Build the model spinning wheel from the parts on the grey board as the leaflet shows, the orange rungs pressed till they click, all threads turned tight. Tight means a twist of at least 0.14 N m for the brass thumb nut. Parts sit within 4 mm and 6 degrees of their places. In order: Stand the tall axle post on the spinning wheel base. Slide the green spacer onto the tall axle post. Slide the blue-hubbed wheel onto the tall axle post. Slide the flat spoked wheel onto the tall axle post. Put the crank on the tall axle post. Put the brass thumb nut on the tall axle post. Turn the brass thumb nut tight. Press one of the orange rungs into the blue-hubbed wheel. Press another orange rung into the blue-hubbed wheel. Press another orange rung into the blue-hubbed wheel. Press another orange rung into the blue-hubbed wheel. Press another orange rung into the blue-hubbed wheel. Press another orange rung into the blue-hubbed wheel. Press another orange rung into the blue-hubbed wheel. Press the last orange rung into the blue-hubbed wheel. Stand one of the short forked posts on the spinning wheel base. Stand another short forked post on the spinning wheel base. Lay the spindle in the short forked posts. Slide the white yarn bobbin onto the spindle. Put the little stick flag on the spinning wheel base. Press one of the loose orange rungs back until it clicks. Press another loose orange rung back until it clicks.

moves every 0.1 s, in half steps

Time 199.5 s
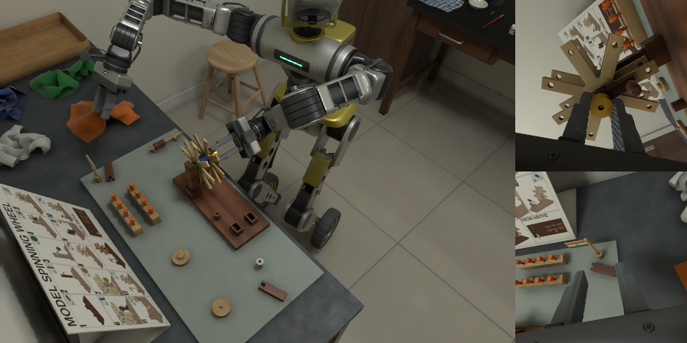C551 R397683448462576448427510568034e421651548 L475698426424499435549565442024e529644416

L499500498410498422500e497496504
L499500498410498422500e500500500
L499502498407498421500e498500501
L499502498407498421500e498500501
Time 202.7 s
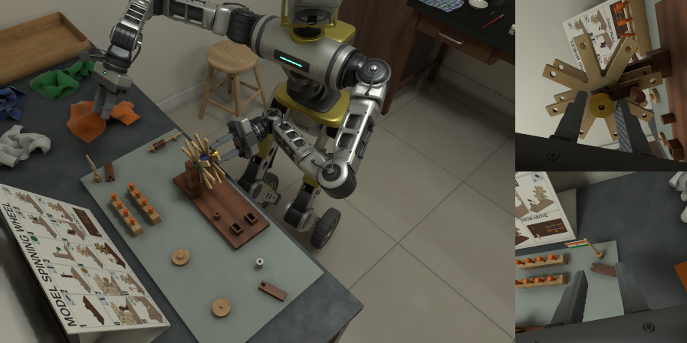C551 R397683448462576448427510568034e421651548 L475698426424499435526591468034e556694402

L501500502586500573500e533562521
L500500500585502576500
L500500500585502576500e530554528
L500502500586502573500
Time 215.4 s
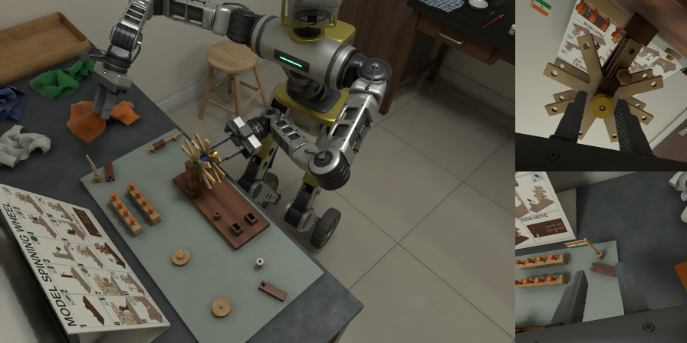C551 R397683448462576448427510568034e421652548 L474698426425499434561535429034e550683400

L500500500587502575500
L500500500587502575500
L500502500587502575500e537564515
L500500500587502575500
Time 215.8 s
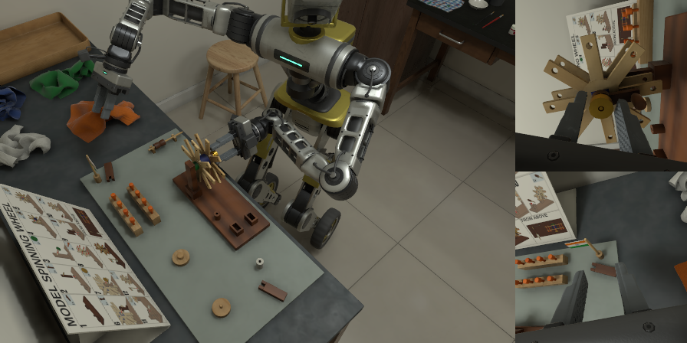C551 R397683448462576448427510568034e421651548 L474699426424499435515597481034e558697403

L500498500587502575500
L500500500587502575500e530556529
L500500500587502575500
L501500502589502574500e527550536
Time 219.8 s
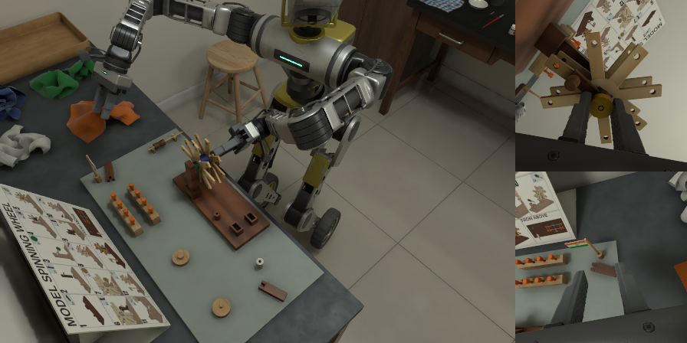C551 R397683448462576448427510568034e421651548 L475698425424498435528409470024e534654408

L500500500468500471500
L500500500492500493500
hold
hold
L500500500500500500510
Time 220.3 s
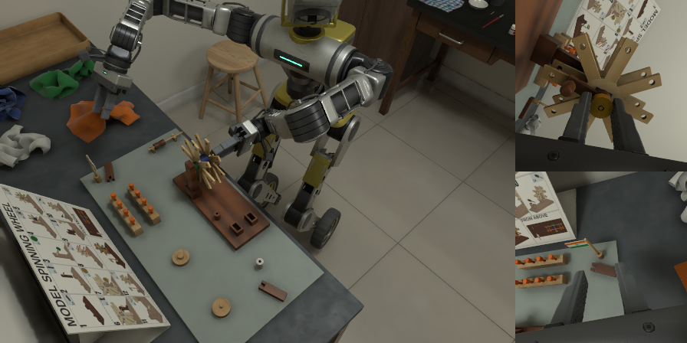C551 R397683448462576448427510568034e421651548 L475698425424498435521405478024e532651410

hold
hold
hold
hold
hold
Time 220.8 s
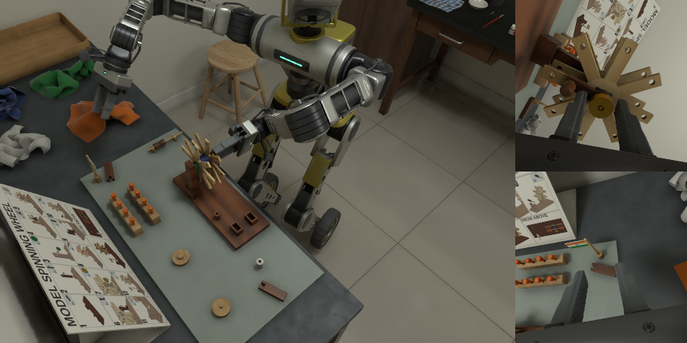C551 R397683448462576448427510568034e421651548 L475698425424498435521405478034e532651410

L500500500520500517500
L499500503555502546500
L500502500581502567500
L500500500589502574500
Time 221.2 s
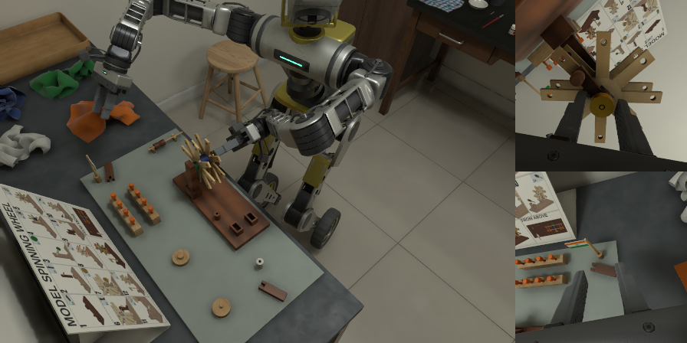C551 R397683448462576448427510568034e421651548 L474699426424498435541421454034e537659405

L500500500587502575500e542574472
L500500500587502575500
L500500500587502575500
L500500500587502575500e541572493
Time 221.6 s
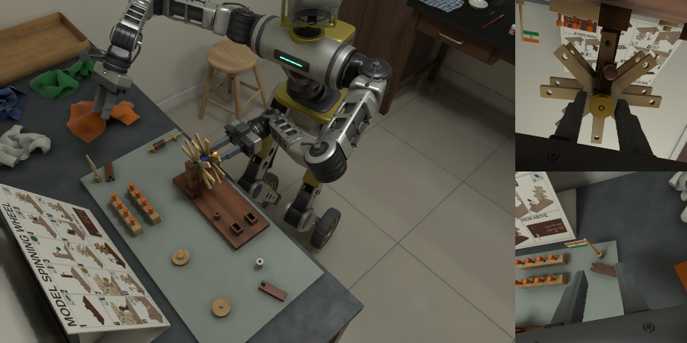C551 R397683448462576448427510568034e421651548 L474699426424499435565506424034e547676400

L500500500587502575500
L500500500587502575500
L500500500587502575500e538568508
L500500500587502575500
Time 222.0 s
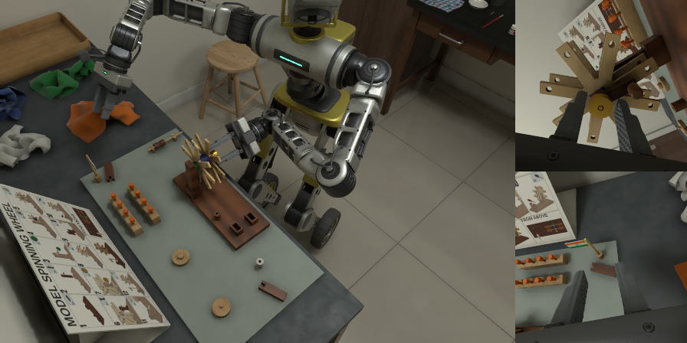C551 R397683448462576448427510568034e421651548 L474699425424499435539579453034e555691401

L501500502587502575500e534562519
L502500499587502575500
L500500500587502575500
L500500500587502575500e530556529
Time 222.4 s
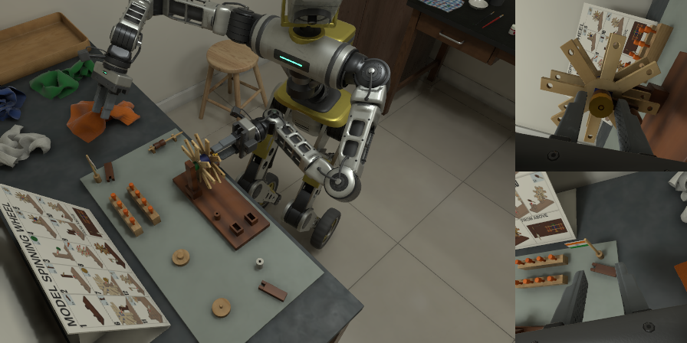C551 R397683448462576448427510568034e421651548 L475699425424498435486598514034e563705407

L500500500587502575500
L500500500587502575500e526548534
L501500502589504574500
L499500503587504575500e523544542
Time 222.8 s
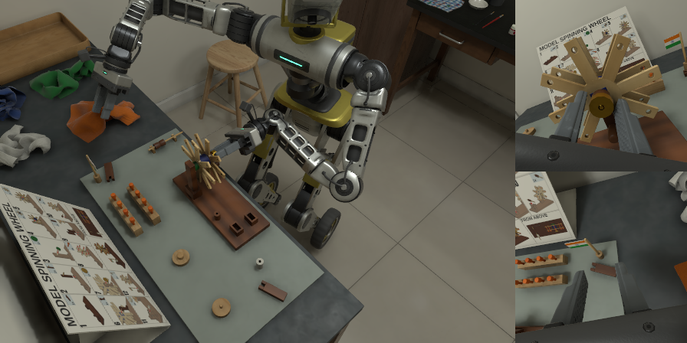C551 R397683448462576448427510568034e421651548 L475699425424499435443550565034e569716414

L500500500587502575500
L500500500589502574500e520540548
L500500500569502557500
L500500500533500530500
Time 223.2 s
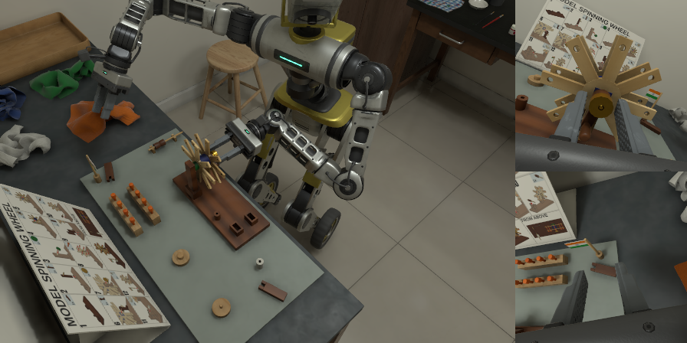C551 R397683448462576448427510568034e421651548 L475699425424499435437473573034e573724424

L500500500
hold
hold
L500500500499500498483
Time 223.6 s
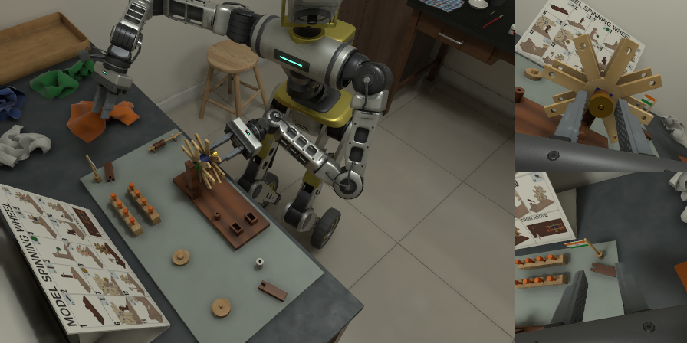C551 R397683448462576448427510568034e421651548 L474699425424498435438468572034e573725425

hold
hold
hold
L500500500480500483500
L501498502445500454490e487474464
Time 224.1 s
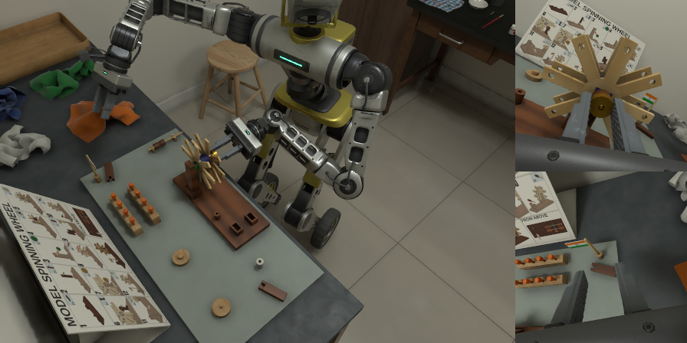C551 R397683448462576448427510568034e421651548 L474699425424498435438471573024e573724424

L501498502421500432500
L500498500414498427500e478454451
L501500502413498425500
L501500502411498426500e473450455
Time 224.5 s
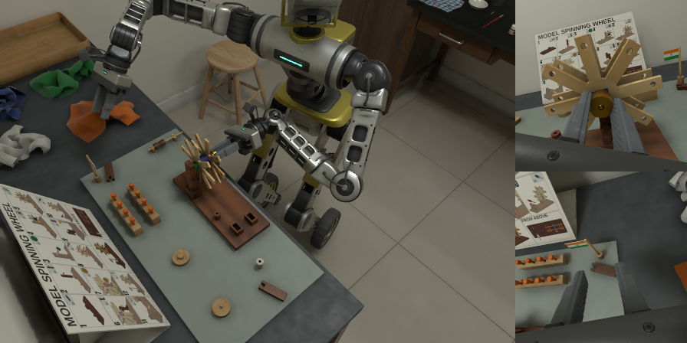C551 R397683448462576448427510568034e421651548 L474698425424499435444553564024e568715414

L501500502411500426500
L500498500412498423500e472446462
L500498500412498423500
L500500500411500426500e470440471
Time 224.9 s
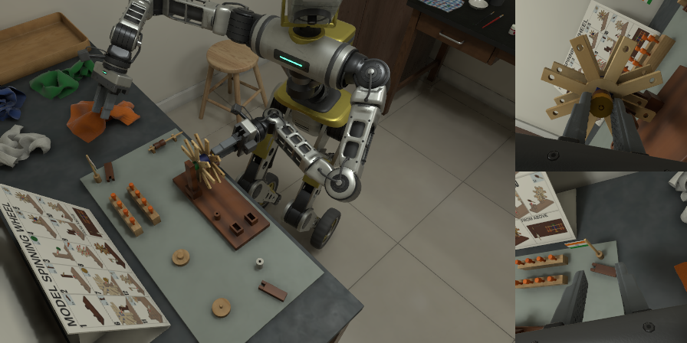C551 R397683448462576448427510568034e421651548 L474698425424499435489599511024e562704406

L501500502411500426500
L500500500413498425500e462434479
L500500500413498425500
L500500500411498426500e461430488
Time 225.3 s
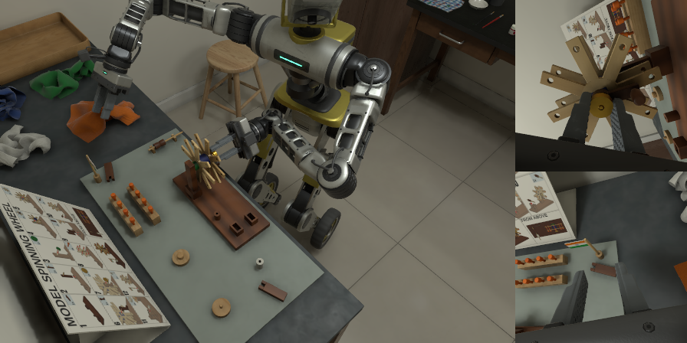C551 R397683448462576448427510568034e421651548 L474698425424499435541576450024e555690401

L501500502411500424500
L500500500412498423500
L500500500413498425500e456422506
L500500500413500425500
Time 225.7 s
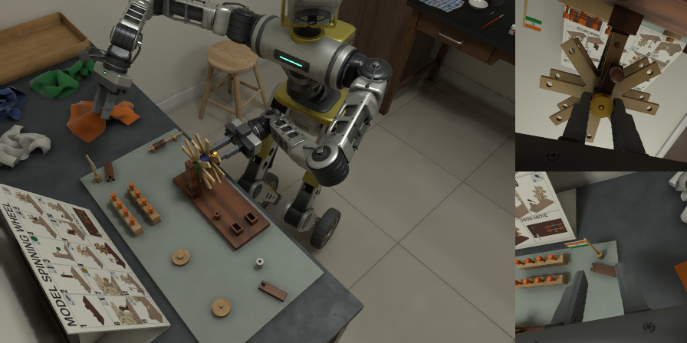C551 R397683448462576448427510568034e421651548 L474698425424499435565501424024e546674401

L500500500413500425500
L501500502413498425500
L501500502411498426500
L498500501413500425500
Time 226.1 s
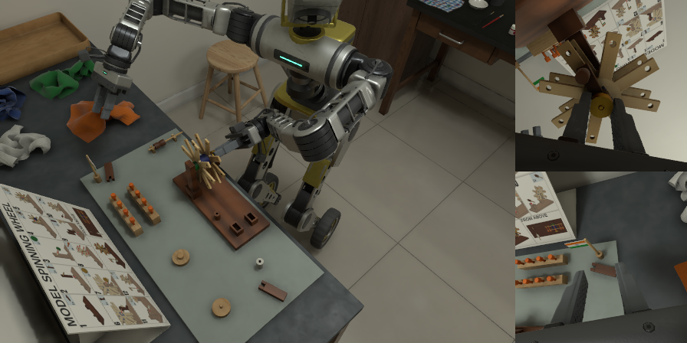C551 R397683448462576448427510568034e421651548 L474698425424498435544425451024e537658406

L500500500433500442500
L502500499465500471500
L502500499
hold
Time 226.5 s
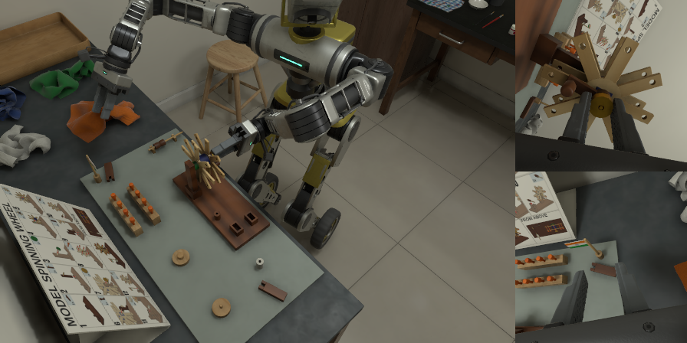C551 R397683448462576448427510568034e421651548 L474698425424499435520405478024e533650410

hold
R500500500502500499490 L500500500500498500512
hold
R500500500500500500500
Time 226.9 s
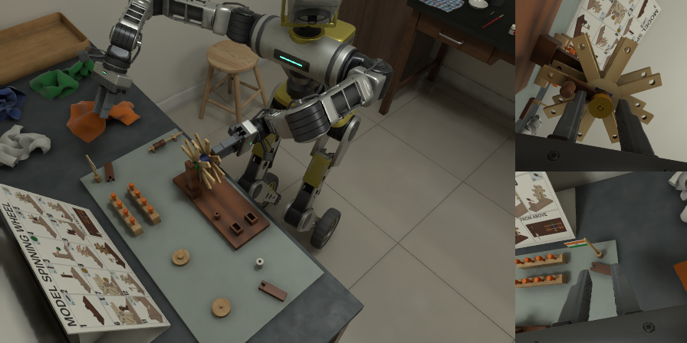C551 R397683448462577449427509568024e421651547 L474698425424499435521405478036e533651410

R500500500
R502502495496508496500 L505500506
R503506483491520487500 L517500516e486490516
R504510476486528480500 L524502526502502499500e468466543
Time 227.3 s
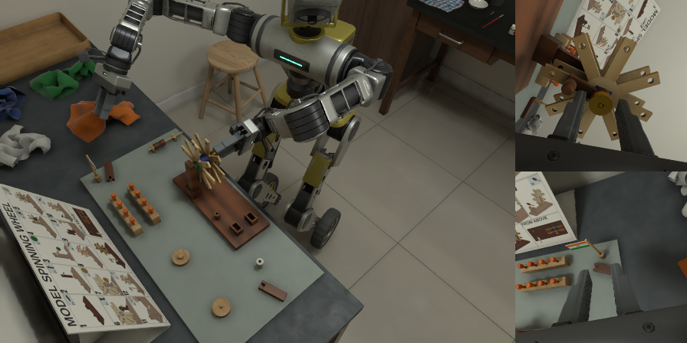C551 R397683447462577449431513571024e421651546 L475698426424499435521405478036e531650411

R504510473482532478500 L525502528e438418605
R511514459481540471500 L523492524525498510500e456410600
R519524439480550461500 L518480522559494524500e508448516
R528532426490552449500 L505474520583490532500e546486445
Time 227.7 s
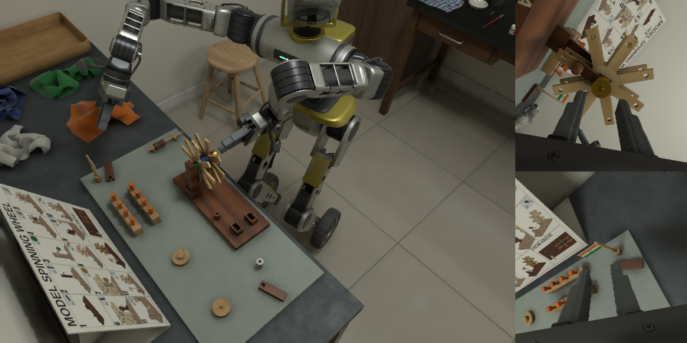C551 R399687437464578449463538585024e419650537 L481697433424506435528413459036e525636425

R532534426505546439500 L488466517589486534500
R535534436519538435500 L476458514589482534500
R538534441526532436500 L472456507586478533500
R536534451529528443500 L474460502580476529500
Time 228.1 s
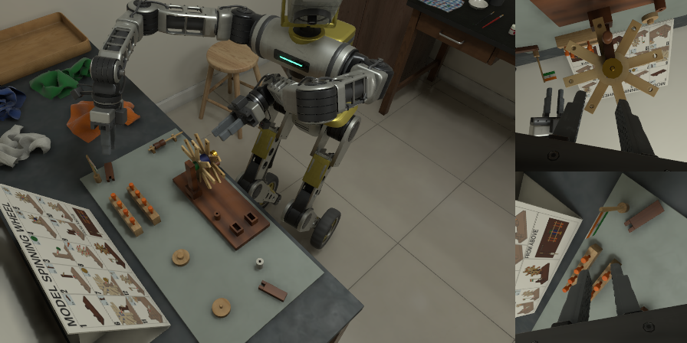C551 R407695423491594467508534594024e421649512 L477689435429530437553465423036e538639410

R531534460529524452500 L476464501572474527500
R530536467529520459500 L475468499566472525500
R528546475526518467500 L474468497569464526500
R524556481522516473500 L474468493576456527500
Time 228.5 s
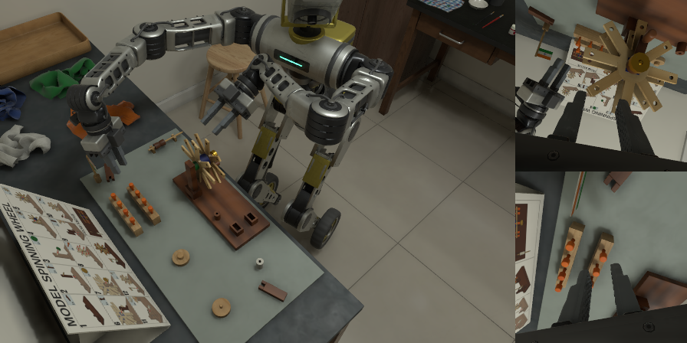C551 R414703415519597487529507595024e430654489 L472681435435549443572517433036e542647404

R517558489 L473470491578450526500e497528495
R513554494503502496500 L475472486574446523500e496504502
R508542498 L476476487571442521500e494494505
R506532499 L479480484570438519500e494494505
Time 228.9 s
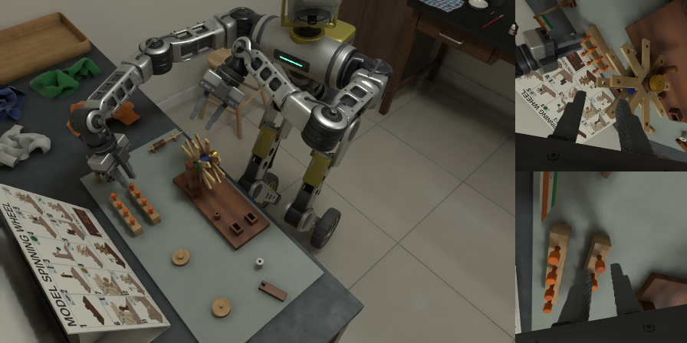C551 R418714414525596492533500594024e434660484 L466675433446569452582556487036e541649404

R504520498 L481484480567432518500e494494505
R502512499 L482488478564428515500e493488508
L486492476559426511500e489494510
L488496472557424507500e491490509
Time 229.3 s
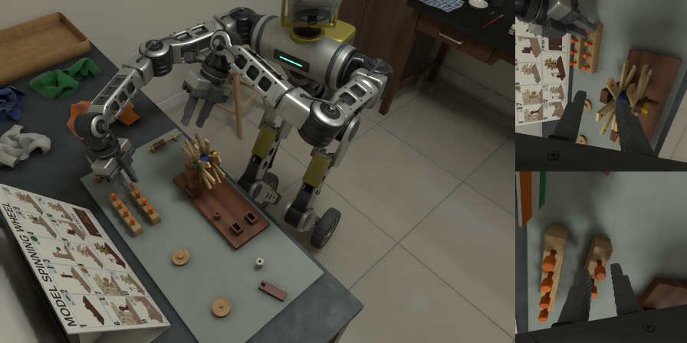C551 R418717414525597492533500594024e433661484 L463673429458583462568556547036e539648406

L490502471554420504500e491492509
L492506470548416503500e487494511
L494512470544414498500e488490513
L496516466542414495500e487494513
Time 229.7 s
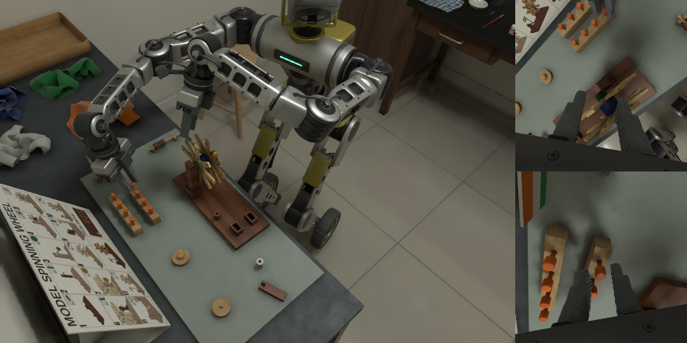C551 R418717414525597491533500594024e433661484 L461673423474594477522529593036e537646408

L499522467537412493500
L501532470532410488500
L504540476528412484500e479504517
L504550482523422484500e484506513
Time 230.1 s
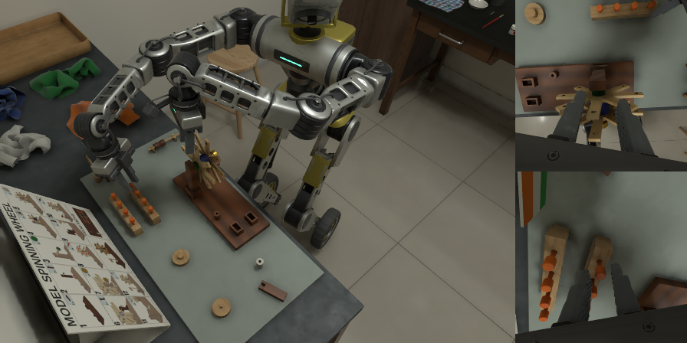C551 R418717414525597491533500594024e433661484 L461680415495600494452503588036e532647411

L502558490512452492500
R500502500 L501566497
L500568500500498500500
L500562500
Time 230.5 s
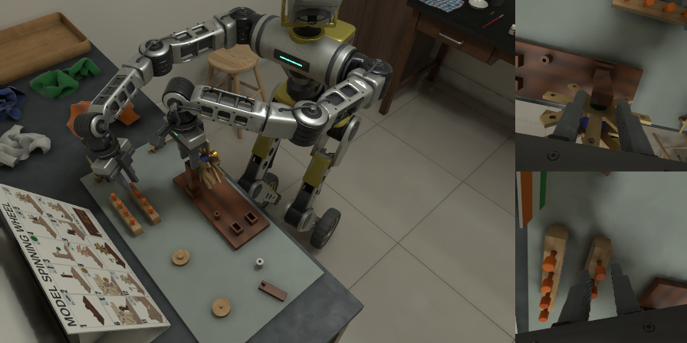C551 R418717414525597491533500594024e433661484 L461692414500600499435501576036e532654410

L500538500
hold
hold
hold
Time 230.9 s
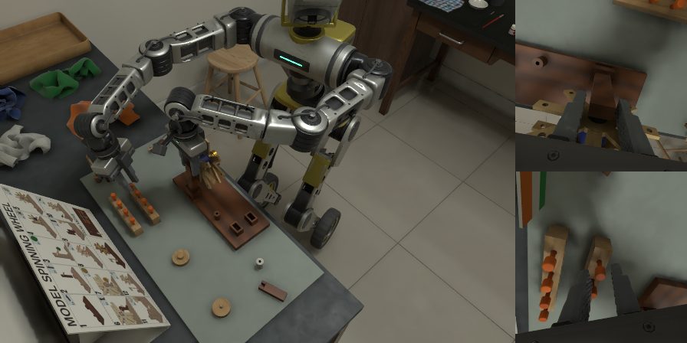C551 R418717414525597491533500594024e433661484 L461699414500600499435501576036e532657410

R500500500500500500476 L500500500500500500464
hold
hold
hold
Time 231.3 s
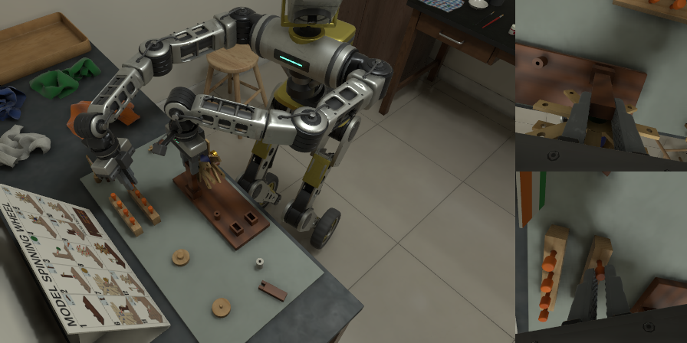C551 R418717414525597491533500594011e433661484 L461699414500600499435501576025e532657409

R500494500
R500476500 L500502500
R500456500 L498506501
R500446500499500503500
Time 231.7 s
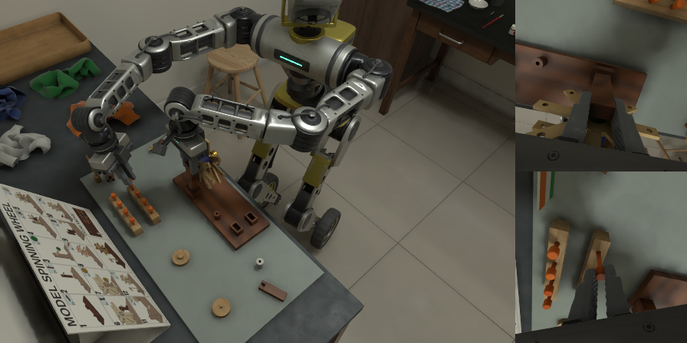C551 R418711414524597491533500594011e433659485 L461699414500600499435501576025e532657410

R497450504498498505500
R499468516492490511500
R501486529485486519500
R502494535482484522500
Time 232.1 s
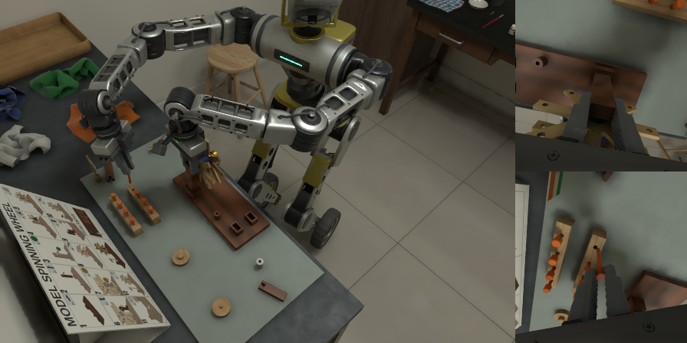C551 R418705417516598486527509596011e428654494 L461699414500600499435501576025e532657410

R509502540481482525500e462486586
R518514549481480530500e468488592
R524522557480478532500e473494598
R534526559480476537500
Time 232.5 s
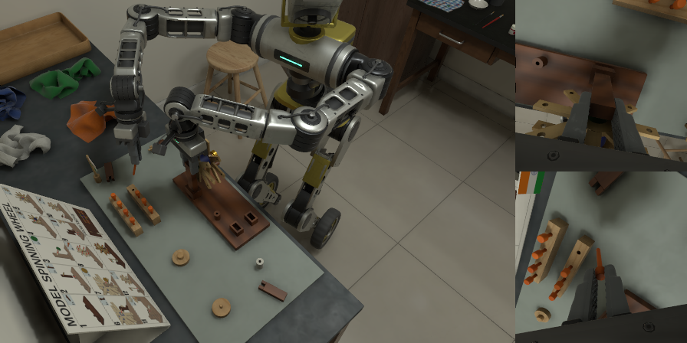C551 R422708429495596471507529595011e421652514 L461699414500600499435501576025e532657410

R548532561481474543500
R565534559482472549500
R578534553484472553500
R589528543488472555500
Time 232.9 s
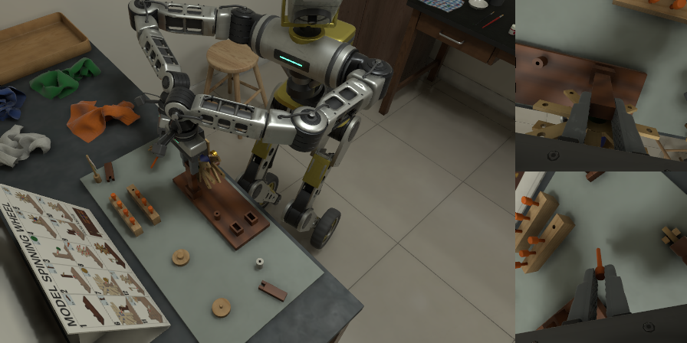C551 R434714440471586458480538590011e419653527 L461699414500600499435501576025e532657410

R597522532490476556500
R602516521490478556500e519518381
R605510508491482554500e540520339
R596504499495486547500e559536336
